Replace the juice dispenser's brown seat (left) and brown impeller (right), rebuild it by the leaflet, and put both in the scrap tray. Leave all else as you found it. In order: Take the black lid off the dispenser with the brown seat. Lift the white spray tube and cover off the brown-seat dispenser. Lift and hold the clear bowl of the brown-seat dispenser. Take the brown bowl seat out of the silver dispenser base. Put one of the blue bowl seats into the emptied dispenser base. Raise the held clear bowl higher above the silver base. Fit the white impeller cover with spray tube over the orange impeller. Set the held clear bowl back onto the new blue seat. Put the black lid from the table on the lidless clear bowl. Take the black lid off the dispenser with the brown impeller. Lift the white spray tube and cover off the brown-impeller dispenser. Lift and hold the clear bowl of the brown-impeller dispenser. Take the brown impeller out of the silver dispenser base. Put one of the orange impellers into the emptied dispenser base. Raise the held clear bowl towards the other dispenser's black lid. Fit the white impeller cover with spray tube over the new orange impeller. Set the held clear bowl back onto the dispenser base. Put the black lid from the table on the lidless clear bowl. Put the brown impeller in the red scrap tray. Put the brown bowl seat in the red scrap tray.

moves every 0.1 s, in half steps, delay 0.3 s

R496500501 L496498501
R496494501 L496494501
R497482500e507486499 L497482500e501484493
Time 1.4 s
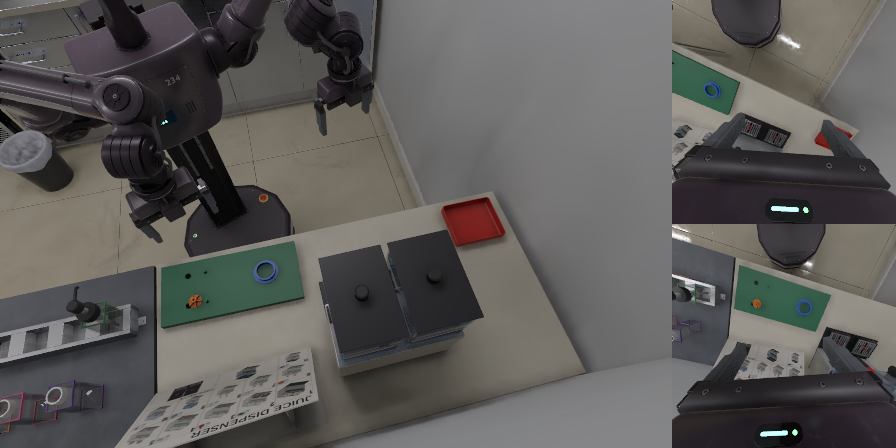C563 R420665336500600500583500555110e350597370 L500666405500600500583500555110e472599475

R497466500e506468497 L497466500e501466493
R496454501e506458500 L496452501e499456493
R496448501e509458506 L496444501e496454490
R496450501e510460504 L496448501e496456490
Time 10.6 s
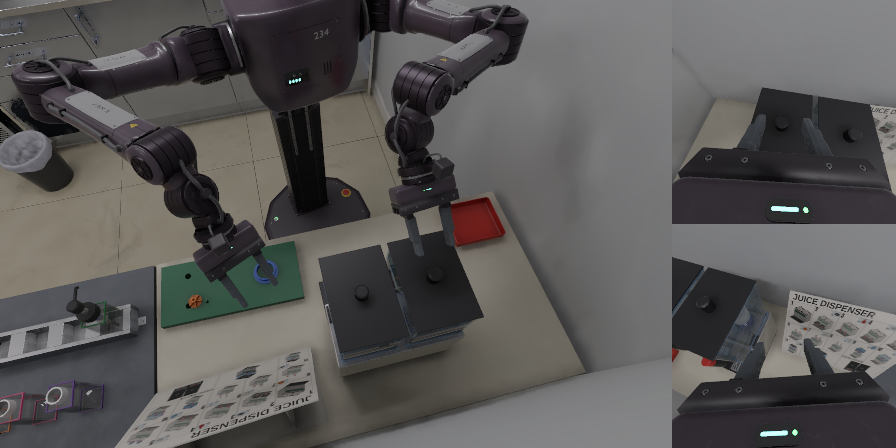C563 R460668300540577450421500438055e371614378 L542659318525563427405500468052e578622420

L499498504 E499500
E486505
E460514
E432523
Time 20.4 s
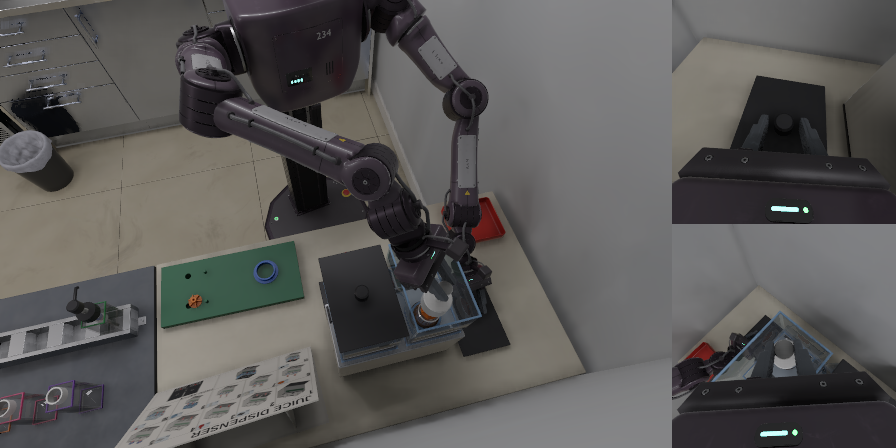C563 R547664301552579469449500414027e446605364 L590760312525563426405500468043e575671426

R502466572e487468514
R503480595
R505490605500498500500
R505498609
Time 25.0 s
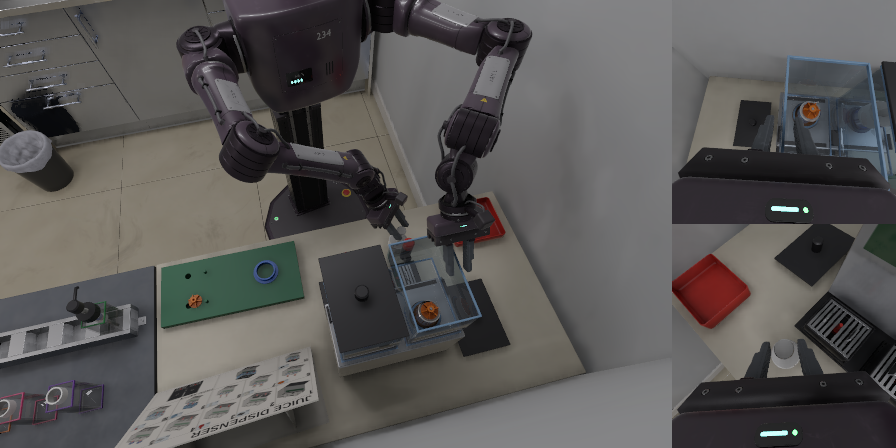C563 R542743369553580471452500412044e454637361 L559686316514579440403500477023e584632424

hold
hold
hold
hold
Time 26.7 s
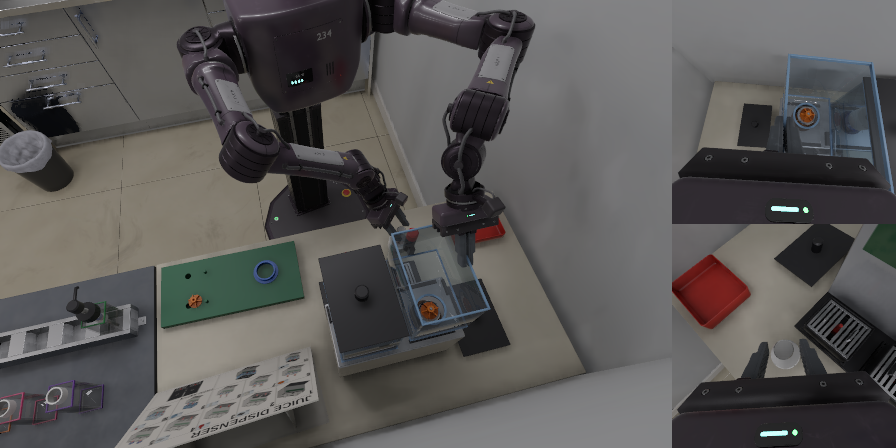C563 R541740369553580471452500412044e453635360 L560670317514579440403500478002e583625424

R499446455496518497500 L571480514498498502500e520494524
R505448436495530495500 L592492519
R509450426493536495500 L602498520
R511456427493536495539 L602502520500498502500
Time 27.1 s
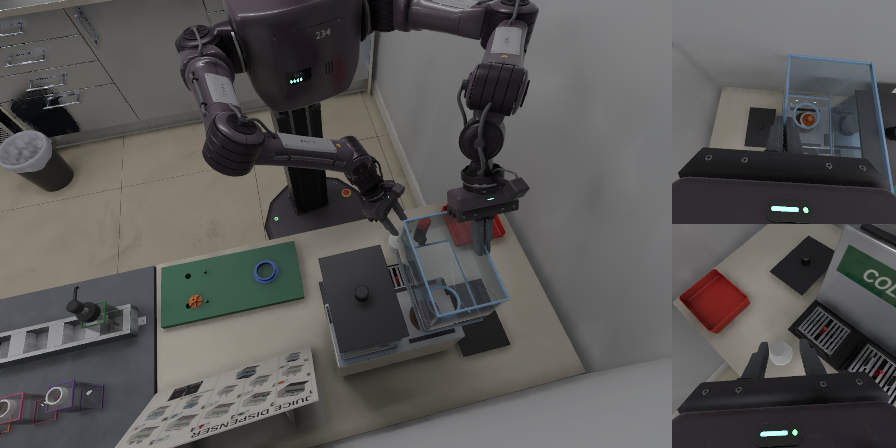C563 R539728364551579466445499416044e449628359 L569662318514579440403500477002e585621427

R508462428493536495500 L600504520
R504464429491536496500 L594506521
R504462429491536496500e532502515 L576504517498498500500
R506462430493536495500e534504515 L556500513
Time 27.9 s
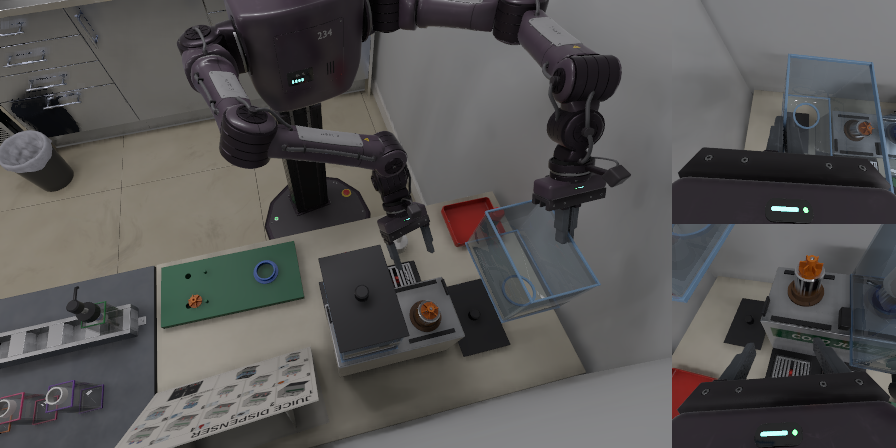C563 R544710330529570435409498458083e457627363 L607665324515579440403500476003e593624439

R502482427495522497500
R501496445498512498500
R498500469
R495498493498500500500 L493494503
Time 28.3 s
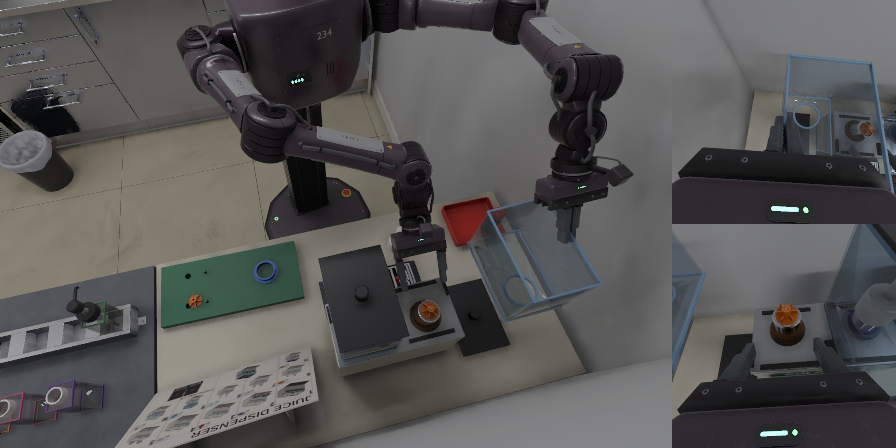C563 R545705312514566426402500481083e465630367 L607665324515579440403501476003e593624439

hold
hold
hold
hold
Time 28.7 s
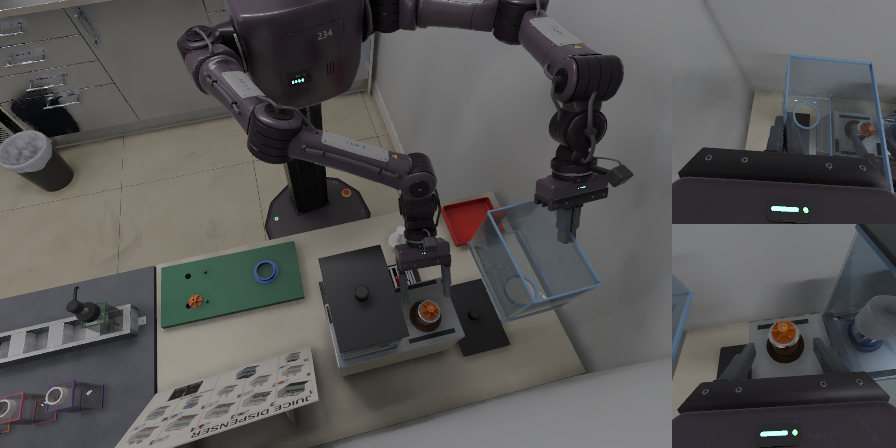C563 R545705308513565426402500482083e466631368 L606664324516579440403501476003e593624439

hold
R495500503
hold
hold
hold
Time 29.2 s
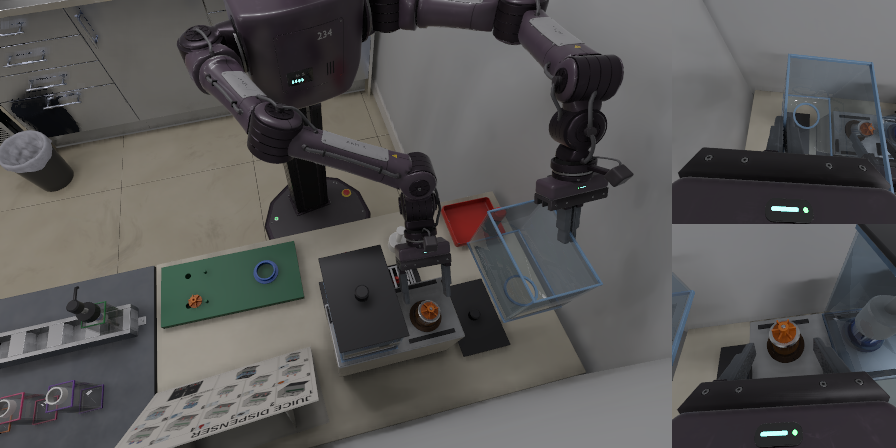C563 R546705308513565426402500482083e466631368 L607665324515579440403501476003e593624439

R497512493
R497526483
R498528479
R500526480
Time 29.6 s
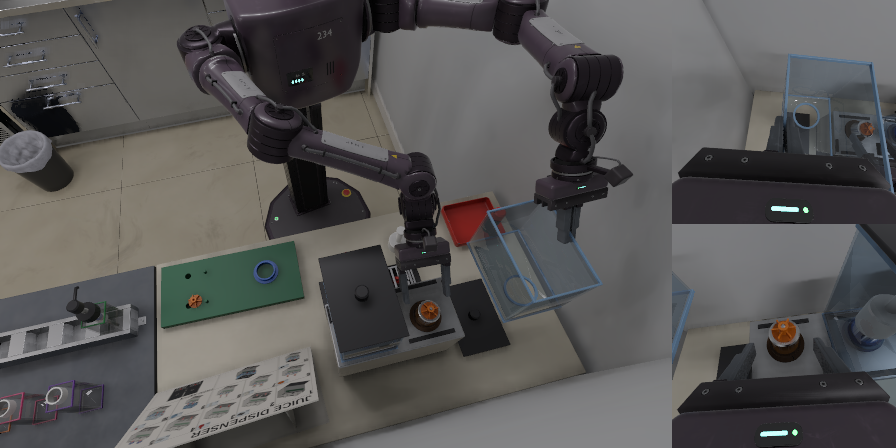C563 R546707307513565426402500482083e466632368 L606665324515579440403501476003e593624439

R499524484
R498520487500500500463
R497510493
R496502499
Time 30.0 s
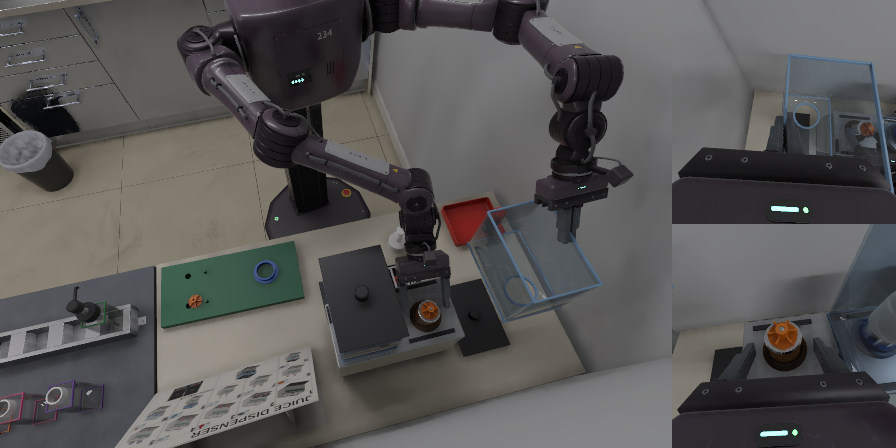C563 R546714302513566426402500482083e468638369 L606665324515579440403501476003e593624439

R496500501
hold
R495498503
hold
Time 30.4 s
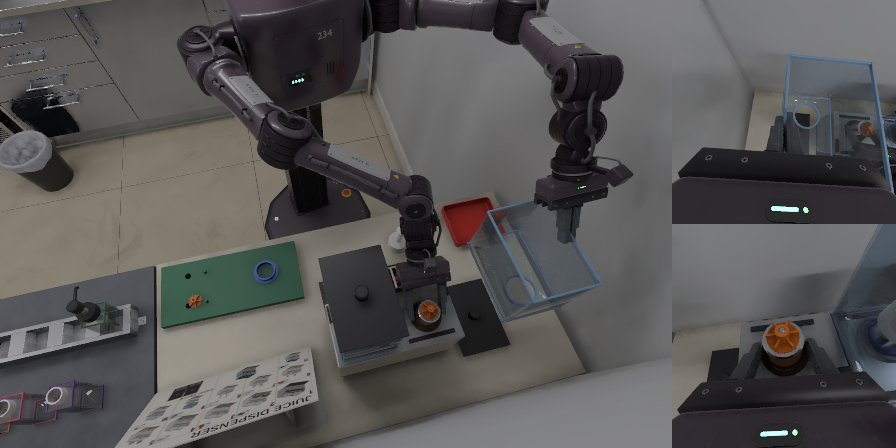C563 R547715301513566426402500482058e469639370 L606665324515579440403501476003e593624439

hold
R495478503
R495456503
R495434503
R495420503
R495424507
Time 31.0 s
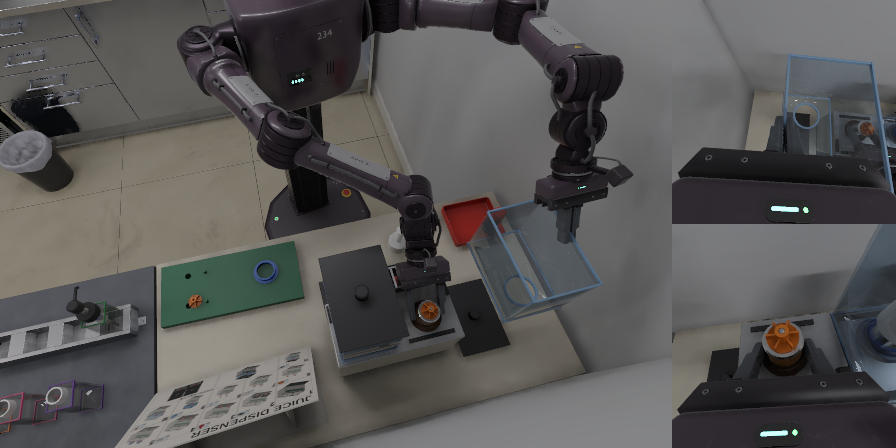C563 R547712301513566426402500482058e469637369 L607665324515579440403501476003e593624439

R495438513
R500454533502496500500
R501472555506490501500
R499494577512482502500e484478491
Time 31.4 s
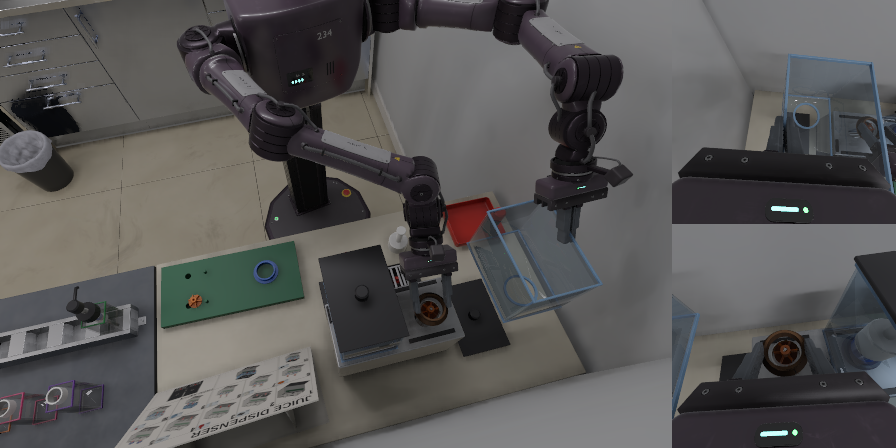C563 R547697302513566426402500482058e466628368 L606665324515579440403501476003e593624439

R494514591516476503500e473486484
R489534587517472506500e469498482
R483550576517470507500
R478558567515468507500
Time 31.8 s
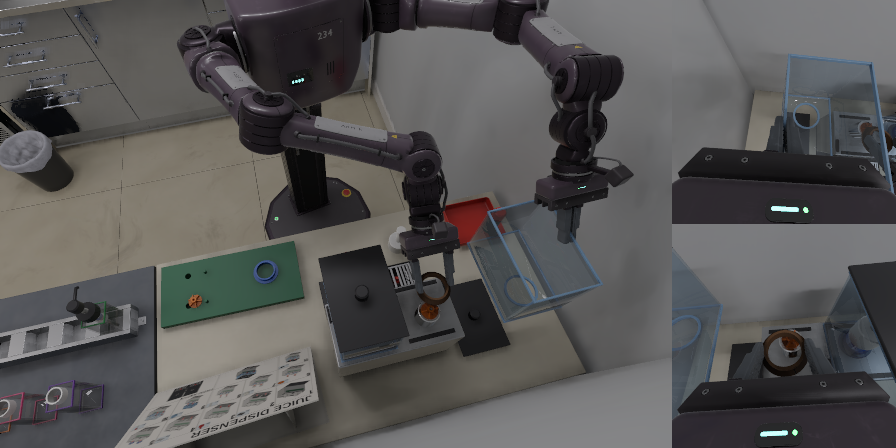C563 R547693315520570432404500472058e460622365 L607665324515579440403501476003e593624439

R472562560513468507500
R465562554511466504500
R459562551507464504500
R454560546502464500500
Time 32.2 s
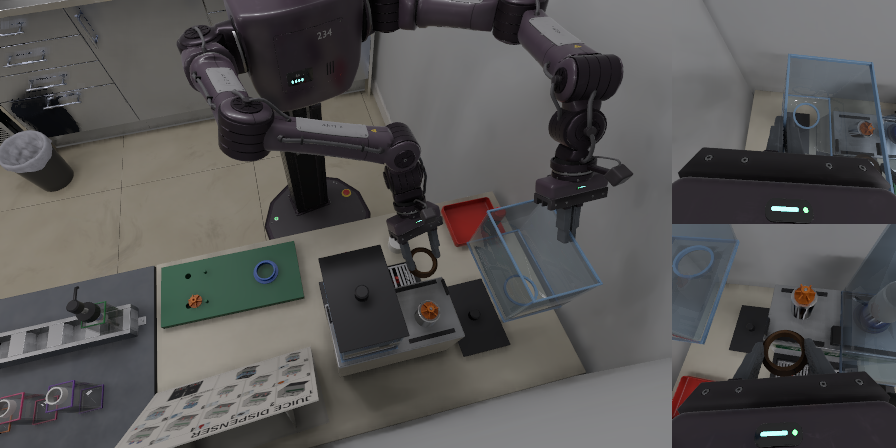C563 R544704332530579446413499450058e452624360 L606665324515579440403501476003e593624439

R454560546498466498500
R454560544495466495500e450520486
R455560542494466491500e447516489
R455558540493468486500e443530489
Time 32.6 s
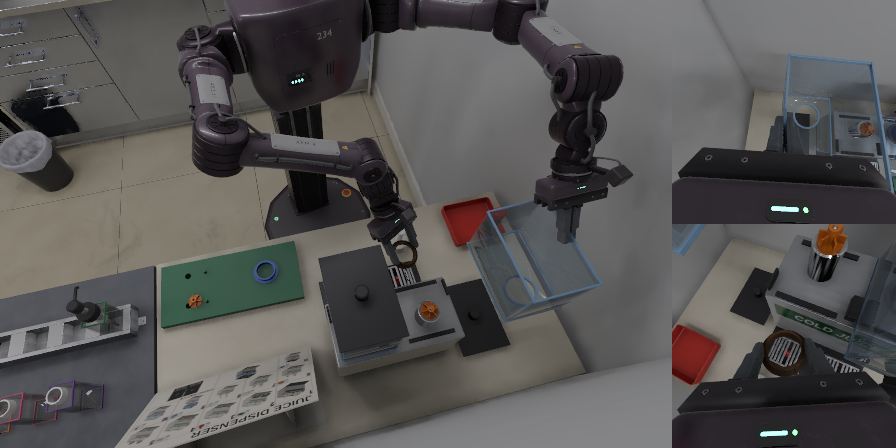C563 R535719342542581459430500429058e439629356 L606665324515579440403501476003e593624439

R455560542491470484500e430556492
R452566543491470482500e419582498 Le496502491
R451570543493472482500e414596509
R453572540495478485500e427598520
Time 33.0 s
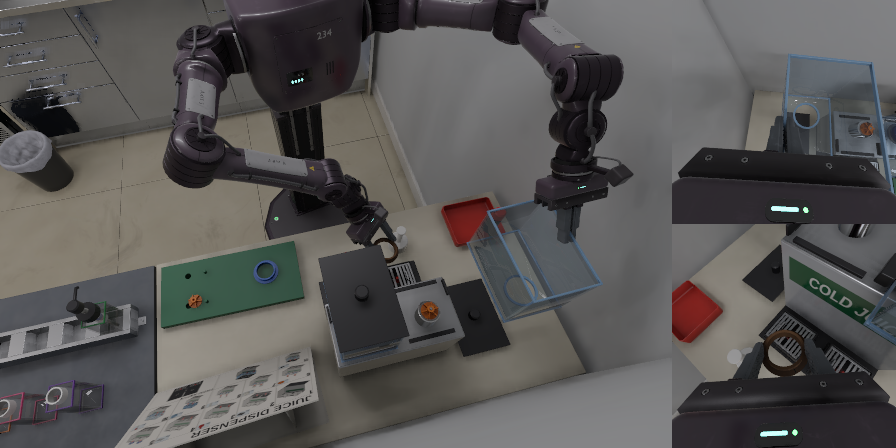C563 R526732351557576467450500413058e425636353 L607665324515579440403501476003e593624439

R458576534494486489500e445596528
R475572524e465586530
R488564510498498498500e482572529
R495548503e493552523
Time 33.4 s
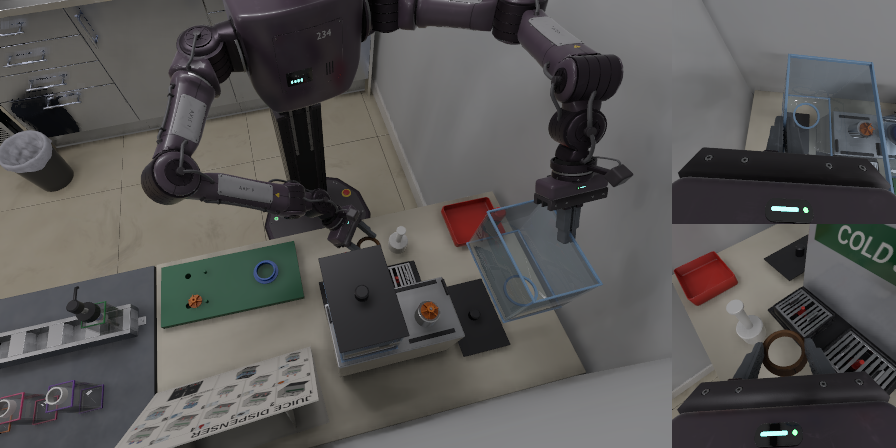C563 R516749361570567475467500406058e409656357 L606664324516579440403501476003e593624439

R498532502e502530513
R498514502
hold
hold
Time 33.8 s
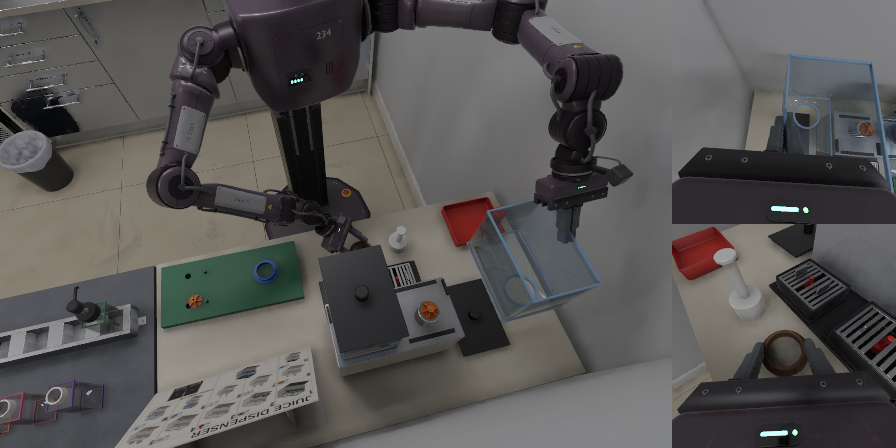C563 R514762362571566476468500405058e406668362 L606665324515579440403501476003e593624439

hold
R498500502500500500517
hold
hold
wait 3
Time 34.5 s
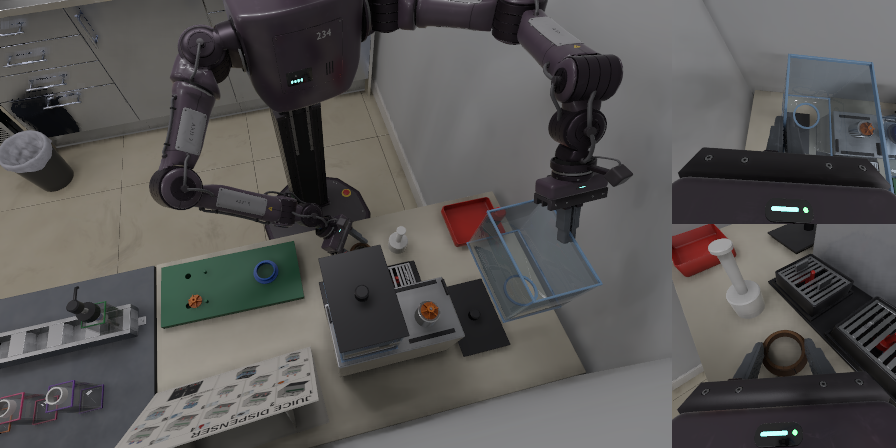C563 R514763362572565476468500405058e406669362 L606665324515579440403501476003e593624439

hold
hold
R491486504
R478468508
R462458509500502500500
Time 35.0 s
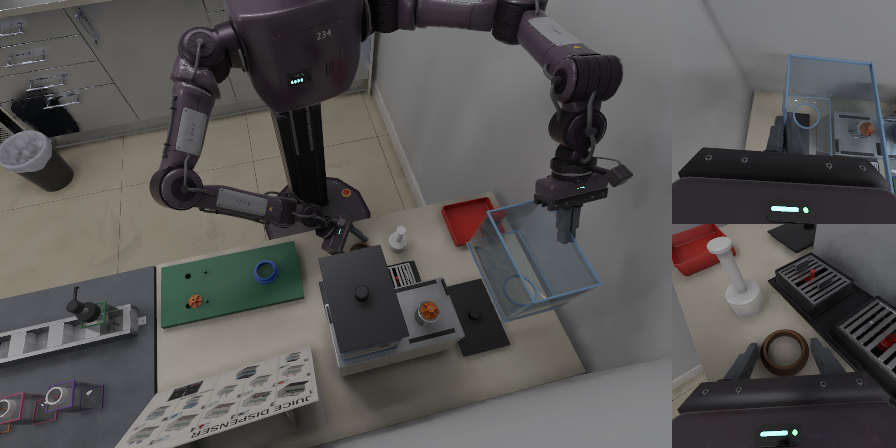C563 R514763362572565476468500405075e406669362 L606665324515579440403501476003e593624439

R445456507500504500500
R430462502500512500500
R416476493500522500500e422490533
R409486488500530500500
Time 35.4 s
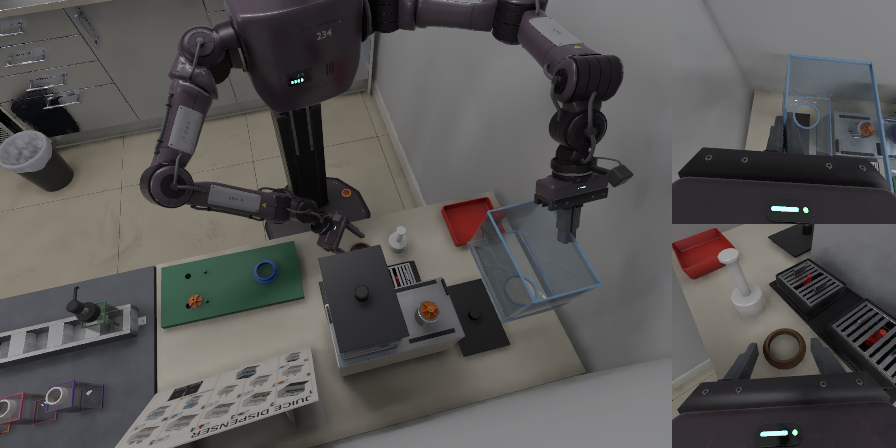C563 R506755364571566475467500406075e397663363 L606665324515579440403501476003e593624439

R407490485500534500500
R411492484500534500507
R415494485500534500500e449496539
R417494487500534500500e453498540
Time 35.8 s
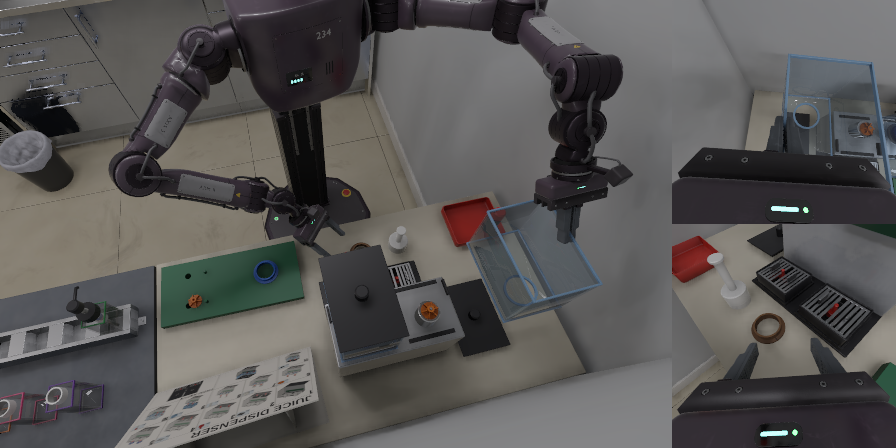C563 R486751361564566460447500415075e381661371 L606664324516579440403501476003e593624439

R417494487500532500500
R415494487500532500500
R413494487500534500500
R411496486500534500500
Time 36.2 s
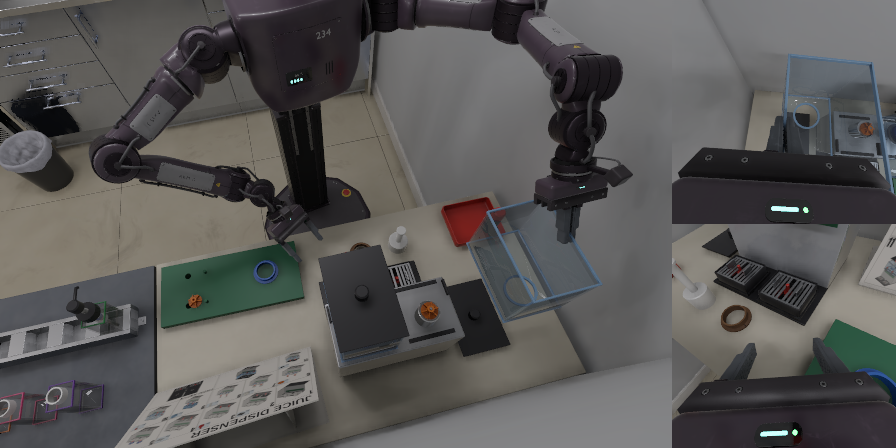C563 R470750358553566447430500429082e370659379 L606665324516579440403501476003e593624439

R409494486500534500500
R415494485500528500500
R433496487500518500500
R457498491498510502500
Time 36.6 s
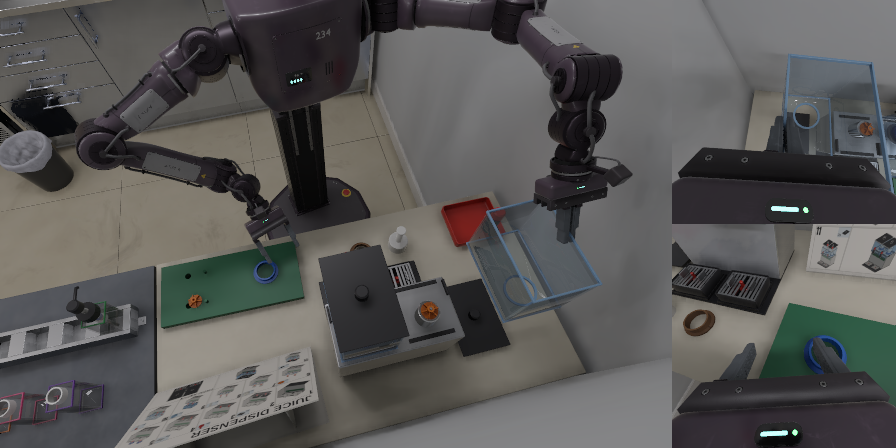C563 R448748354536567435412501452082e363655386 L606665324516579440403501476003e593624439

hold
R498500502500500500500
R500498502
hold
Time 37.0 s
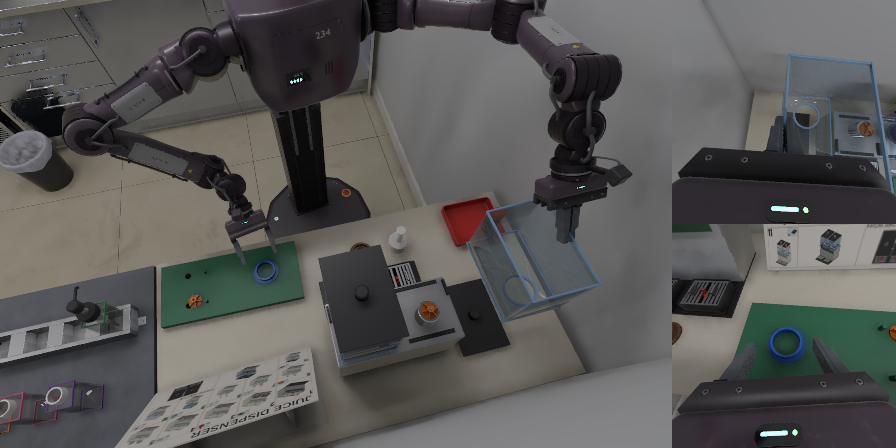C563 R438748352529567431408500461082e360652390 L606664324516579440403501476003e592624439

hold
hold
hold
R504500503
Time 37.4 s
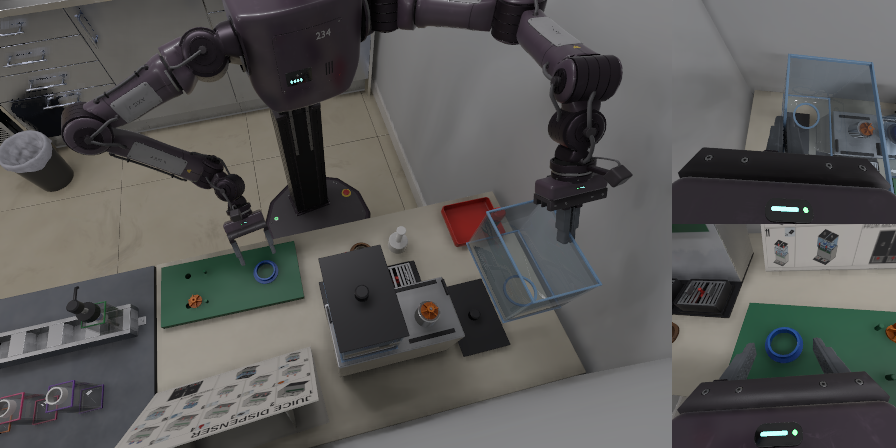C563 R438748352530567432408500460082e360651390 L606665324516579440403501476003e592624439

hold
hold
hold
R501512496
R507526487
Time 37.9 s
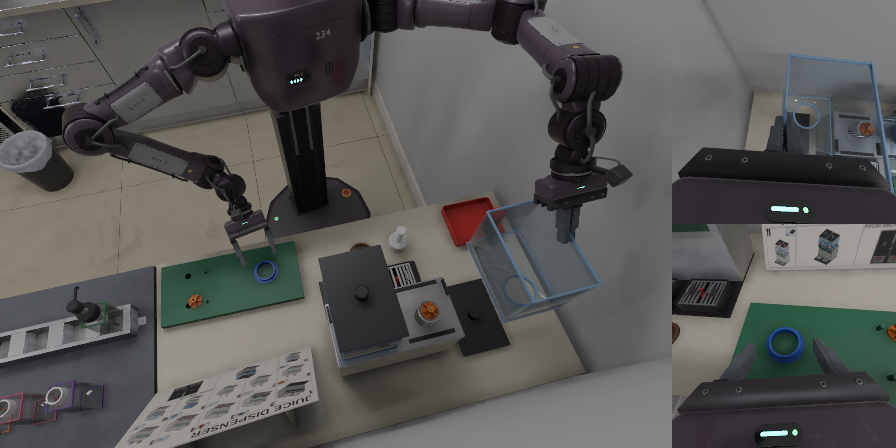C563 R438748352530567432408500460082e360652390 L606665324516579440403501476003e592624439

R509530484
R507528483
R507524485e520514480
R504522489500500502463
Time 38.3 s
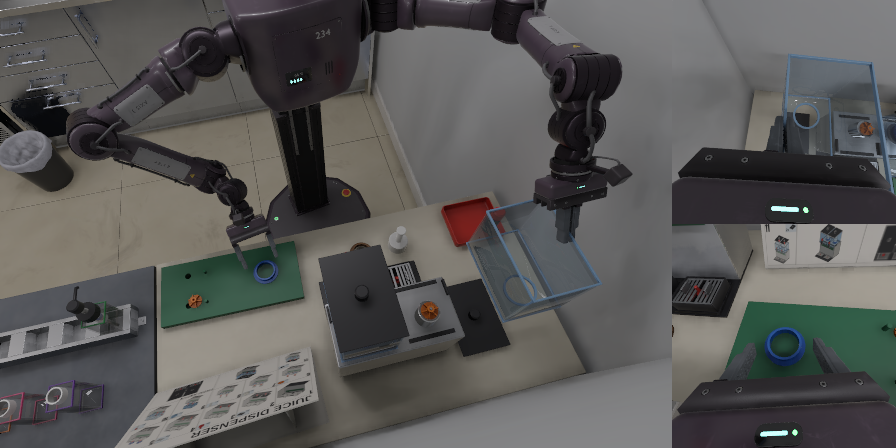C563 R439753349530567432408500460082e362655387 L606664324516579440403501476003e592624439

R501512494
R500504500
hold
hold
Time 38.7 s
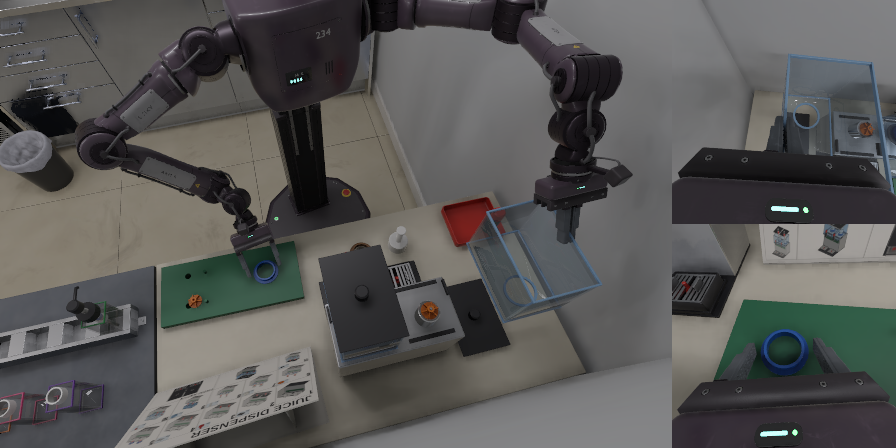C563 R441758346529567432408499460082e366657384 L606665324516579440403501476003e593624439

R500498502
hold
hold
R500480502
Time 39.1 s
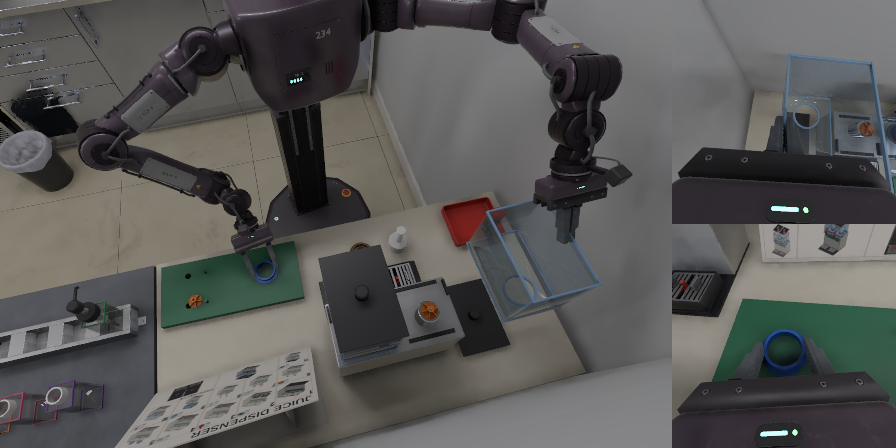C563 R441758346529567432408499460058e366657384 L606665324516579440403501476003e593624439

R502460502
R510458500
R524464495
R551472488500502500500
R578476487500506498500
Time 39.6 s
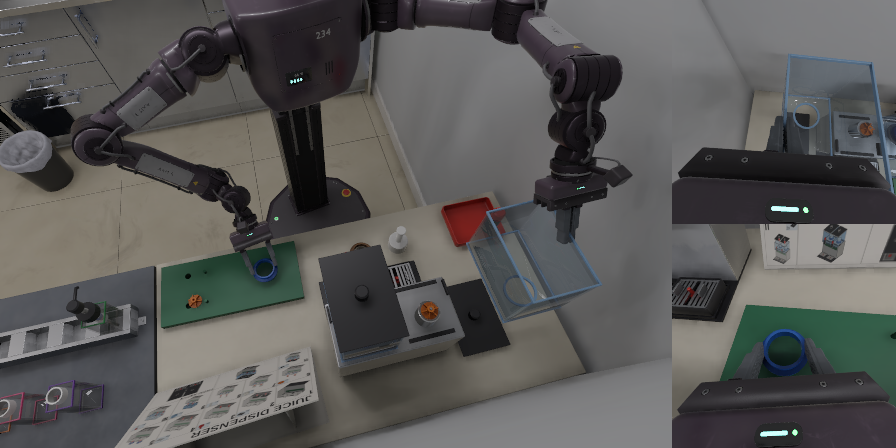C563 R442752345529567432408499460058e363654386 L606664324516579440403501476003e593624439

R593474492500508500500
R596468497500508500500
R596462501500508500500
R593460504500508500500
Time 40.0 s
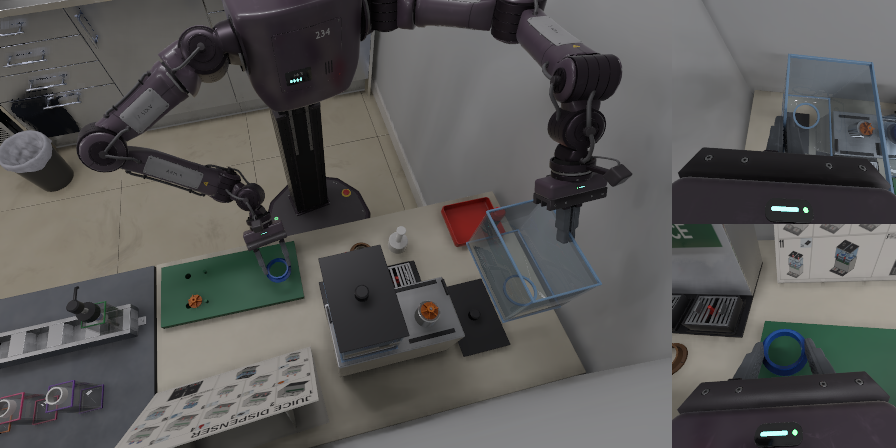C563 R458746342527567431407500464058e370659379 L606665324516579440403501476003e592624439

R593460506498508500500
R593460506498508498500
R595460507500508498500
R593460506500510500500
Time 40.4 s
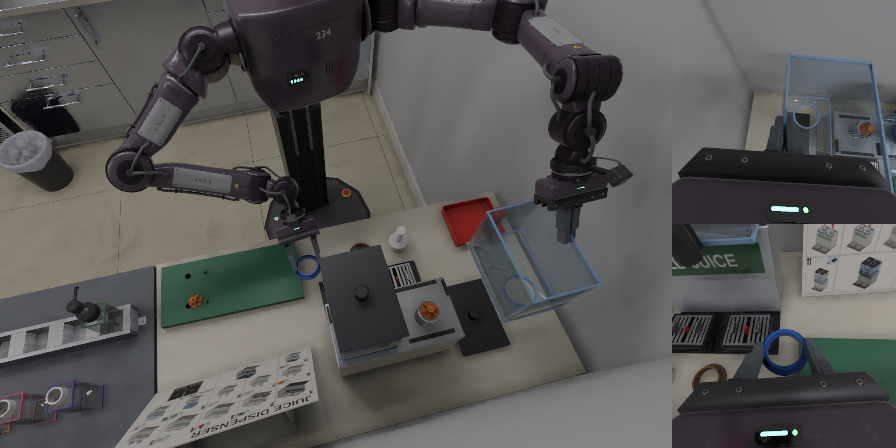C563 R479738342522567429405499470058e384667372 L606665324516579440403501476003e593624439

R591460506500510500500
R593460504500510500500
R591460502500510498500
R590456500500508498500
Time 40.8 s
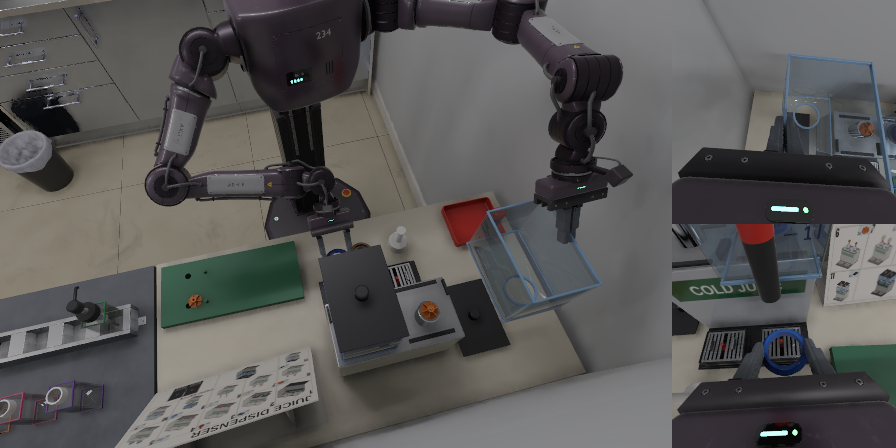C563 R501729343517567428403500477058e402681371 L606665324515579440403501476003e593624439

R586452491498508500500
R582448480498510500500
R569440463500508498500
R553436449500508498500
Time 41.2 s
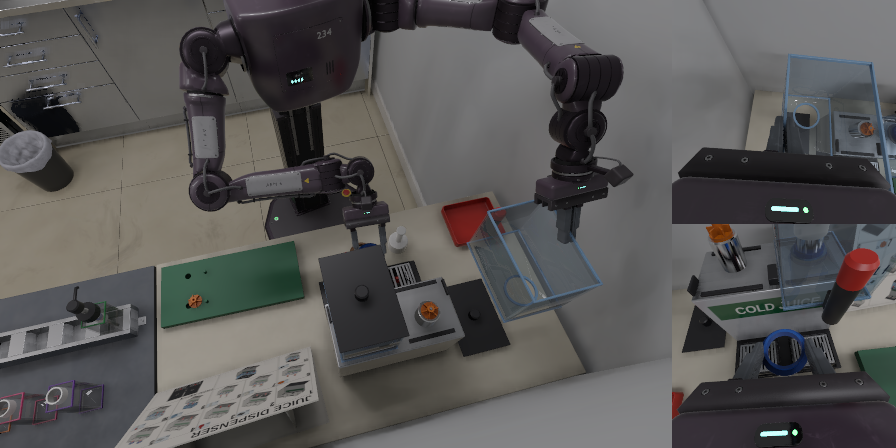C563 R524718341510567426401499485058e425686372 L607665324515579440403501476003e593624439

R540432441498506498500
R535426436498506500500
R532430433498506500500
R531438429500504498500
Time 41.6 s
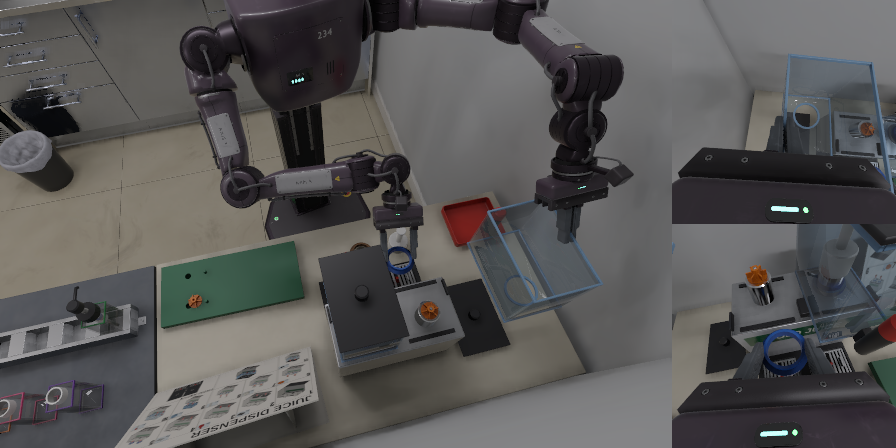C563 R535706331507567426400500491058e442684373 L607665324515579440403501476003e593624439

R526456420500504498500
R523476415
R519496428
R511510447498500500500
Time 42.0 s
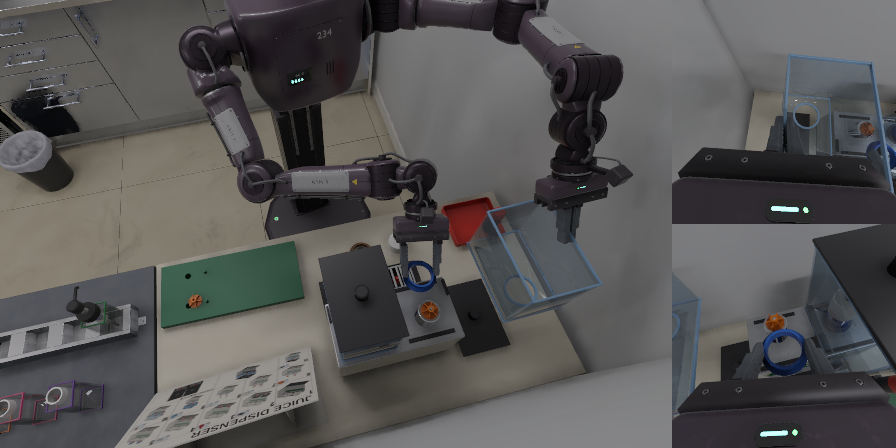C563 R543693314503568426400500495058e454676372 L607665324515579440403501476003e593624439

R504508472
hold
R493498503
hold
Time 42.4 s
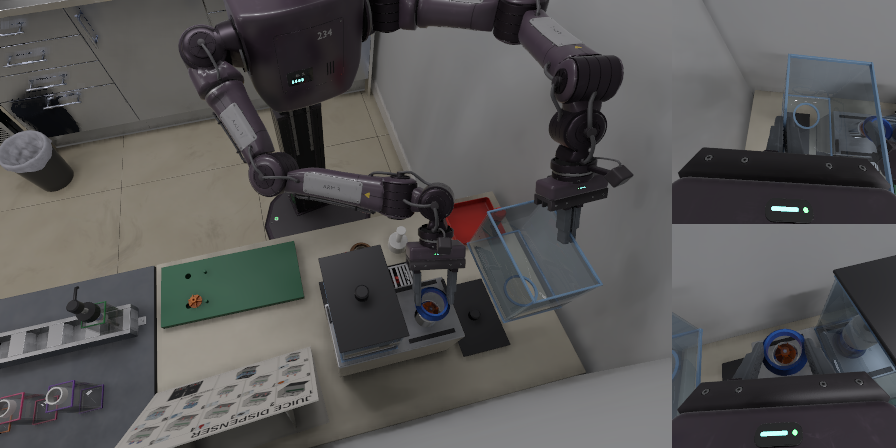C563 R547694301503567426400500496058e460670372 L606665324515579440403501476003e593624439

R496500501
R496514499
R494528499
R494536501
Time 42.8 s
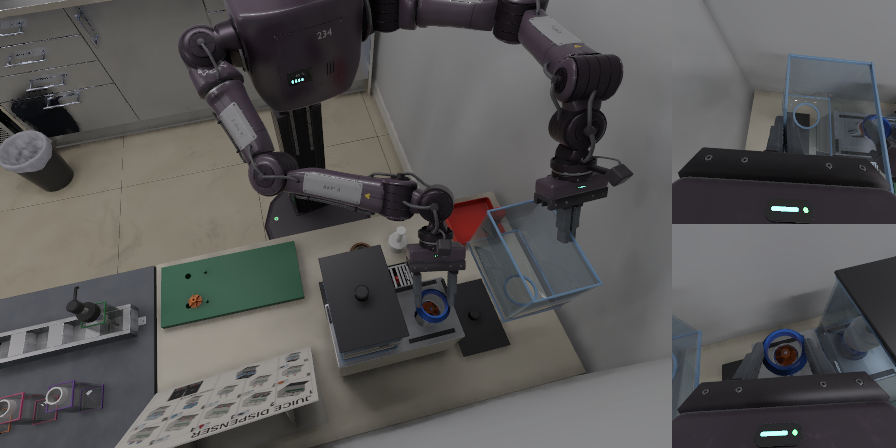C563 R547695301503567426400500496058e459670372 L606664324515579440403501476003e593624439

R494536501
R495536503e510510512
R495536503
R495536503
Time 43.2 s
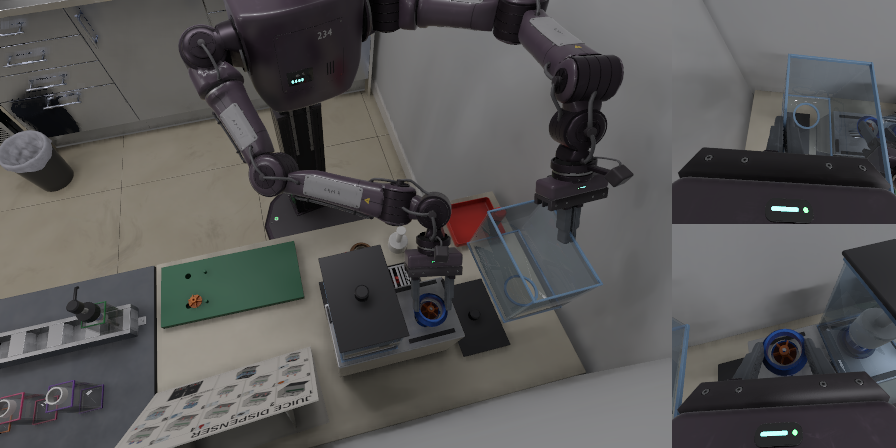C563 R546702301503567426400500496058e459672373 L606665324515579440403501476003e593624439

R495534503
R496536501
R496530501
R495516503
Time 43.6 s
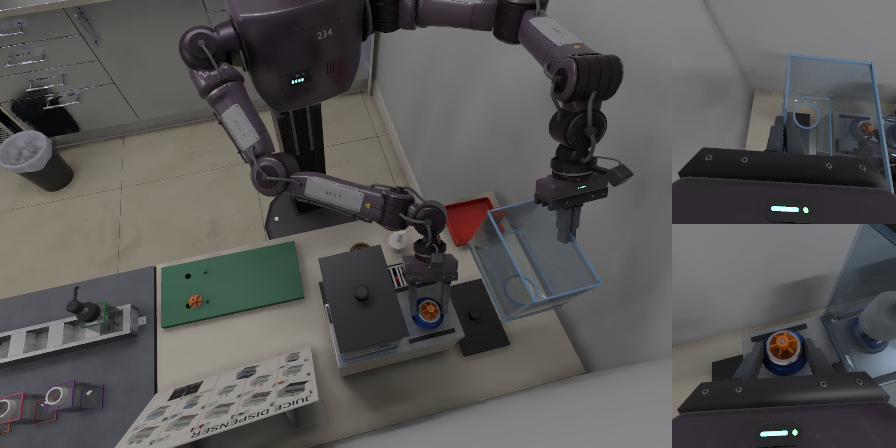C563 R546712301503567426400500496058e459674375 L607665324515579440403501476003e593624439

hold
R496500501
hold
R496500501500500500517
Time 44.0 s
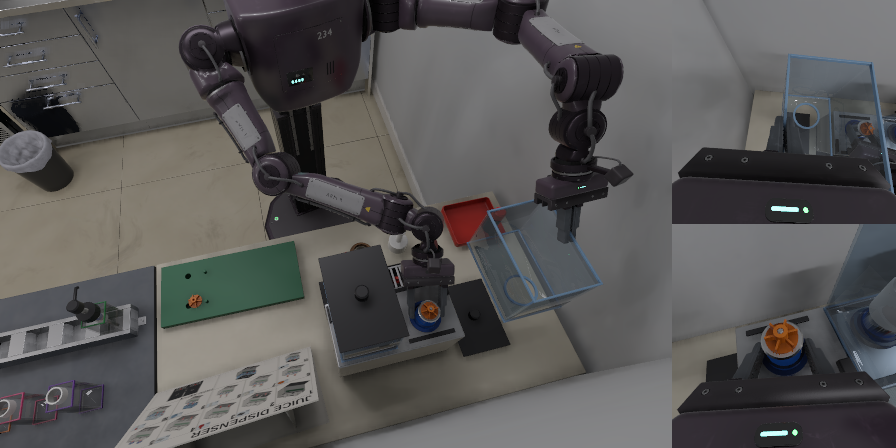C563 R546715301503567426400500496058e459675376 L606664324515579440403501476003e593624439

hold
R496500501500500498500
hold
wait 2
R495492507
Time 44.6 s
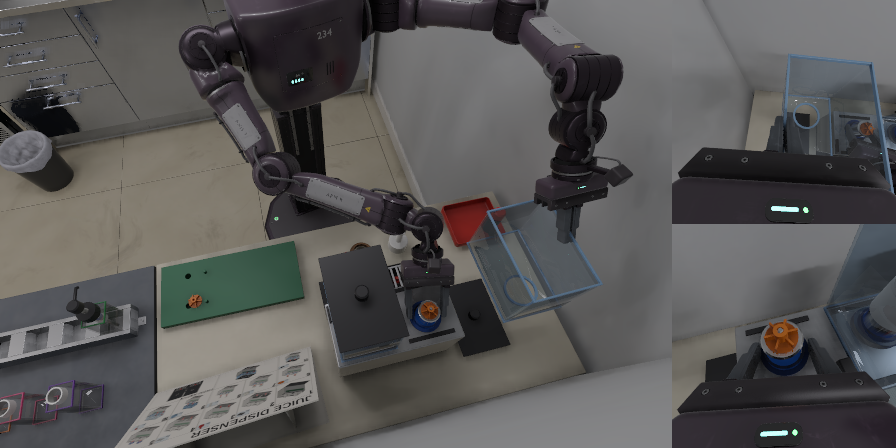C563 R546716301503567426400500496075e460675376 L607665324515579440403501476003e593624439

R496474520
R495458534
R490458551500498500500
R487472567500496500500
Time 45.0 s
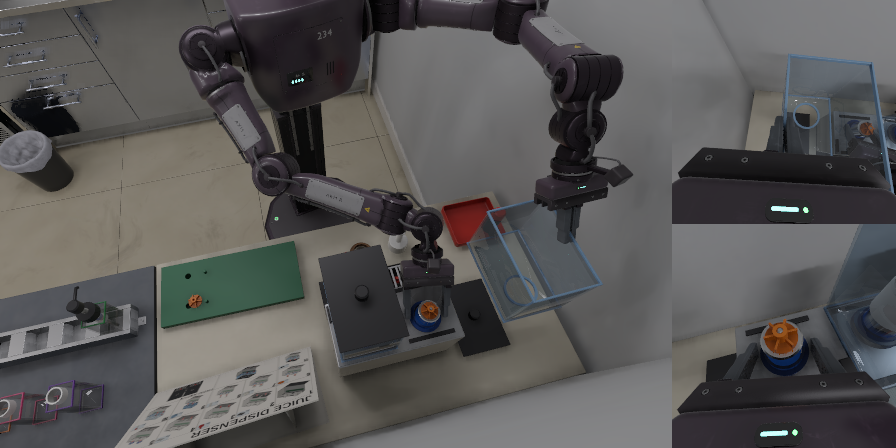C563 R546715302503567426400500496075e459676375 L606665324515579440403501476003e593624439

R483492582500490500500
R481512596498482500505
R480530600498476500500
R480540598500474500500
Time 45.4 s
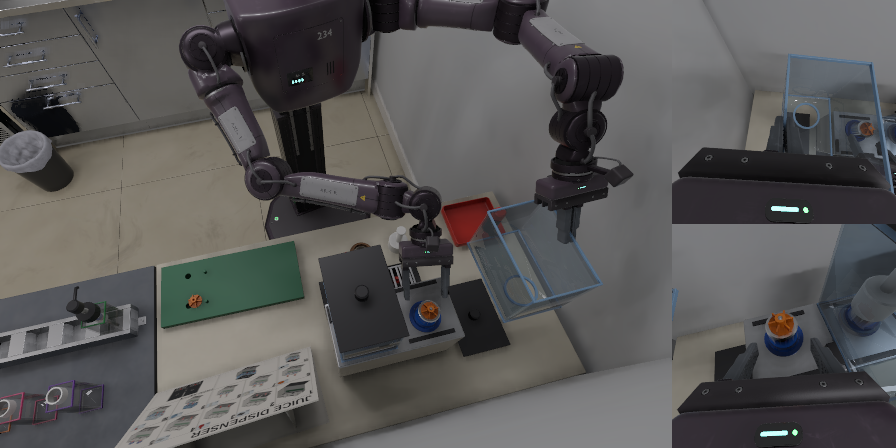C563 R545708314506567426400501493075e451680374 L606665324515579440403501476003e593624439

R483548596500472502500
R483552595500470500500
R483554595500470500500
R483554595500472500500
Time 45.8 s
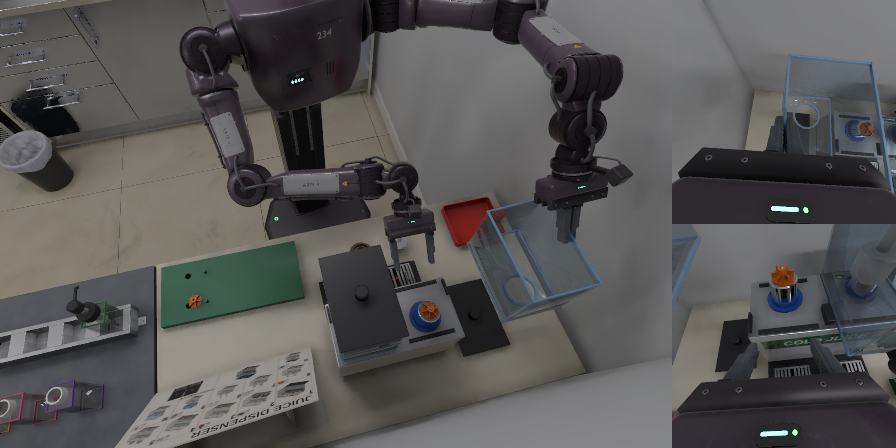C563 R541715336519566427403500475075e438686374 L606664324515579440403501476003e593624439

R481554592500472500500e473500494
R482558590500474500500e481494492
R483564584500476500500e496488489
R485566575500480500500e508488491
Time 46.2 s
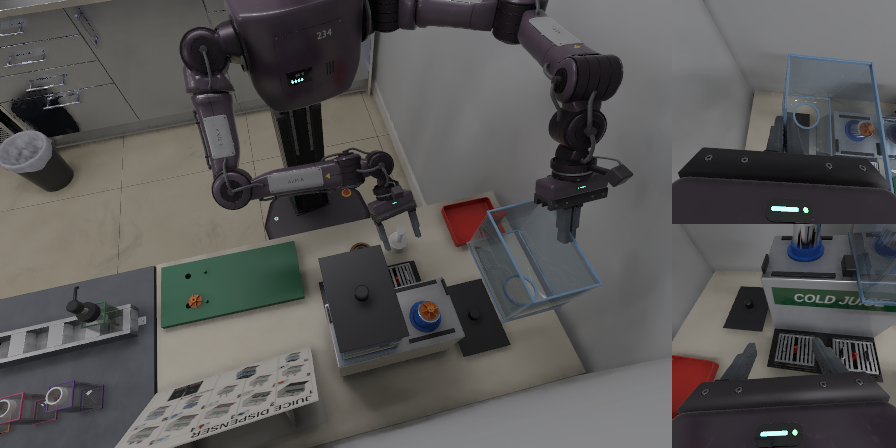C563 R538727357535566433411500454080e430686373 L606665324515579440403501476003e593624439

R491560553500488500500e516496499
R498550532500494500500e517504506
R497528514e507508507
Re499506506
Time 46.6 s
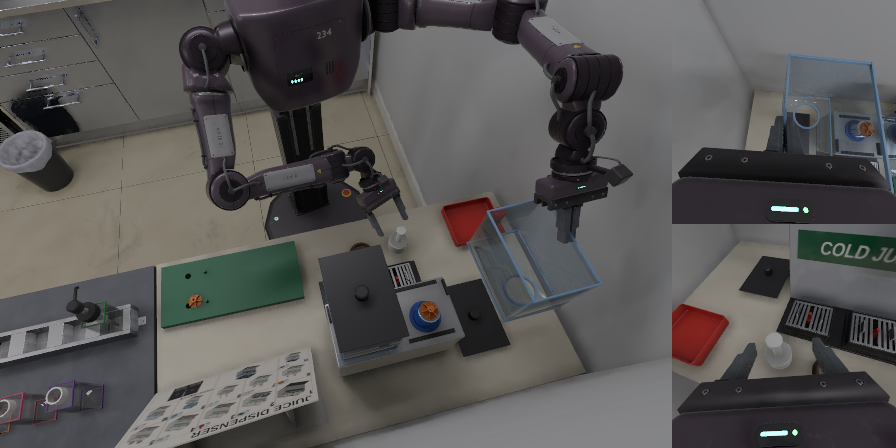C563 R535742374546566440421500439080e432683370 L606665324515579440403501476003e593624439

R495500503
hold
R498502500
R508516491
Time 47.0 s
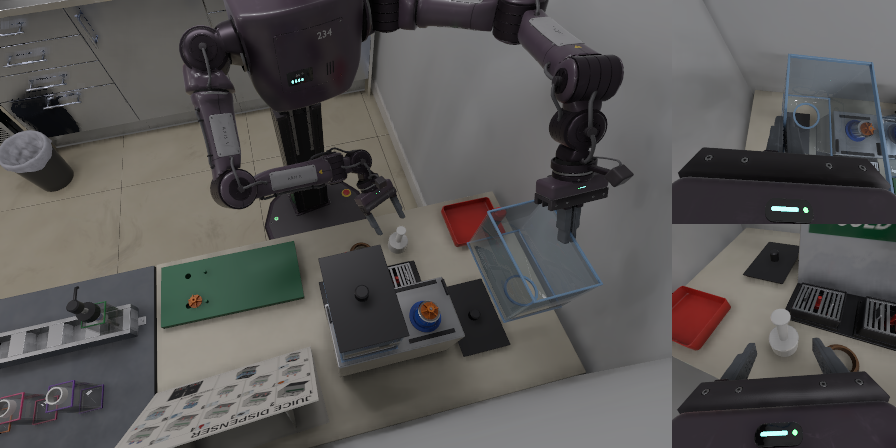C563 R535747376547566441421500438080e433683371 L606665324515579440403501476003e593624439

R516534481
R519540477
R516536479500498498464
R514532482
